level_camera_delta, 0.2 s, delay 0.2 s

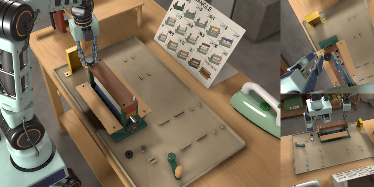R -196 888 962, 0 100 0, 91 0 41, 35. Base. Camera 1112, 0 75 66, 100 0 0

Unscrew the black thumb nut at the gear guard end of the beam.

R501500500500600500500 B500500500
